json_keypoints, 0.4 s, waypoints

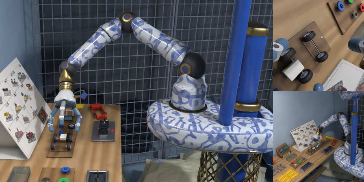R 559 105 84, -3 71 -71, 85 39 35, 98, tips 0 -57 147, 49 28 146, -49 28 147. Base. Camera 317 1403 765, -3 -93 -37, -100 1 5
{"arm": {"points": [562.6, 20.6, 168.9, 508.6, 82.3, 63.3, 608.9, 128.3, 104.6], "thumb": [0.0, -57.0, 146.7], "index": [49.3, 28.4, 146.5], "middle": [-49.2, 28.2, 146.5]}, "base": [0.0, 0.0, 0.000]}

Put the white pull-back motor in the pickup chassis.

{"arm": {"points": [568.3, 18.4, 130.3, 515.4, 81.6, 24.9, 616.3, 126.4, 67.6], "thumb": [0.0, -57.3, 146.7], "index": [49.4, 28.3, 146.4], "middle": [-49.5, 28.4, 146.5]}}
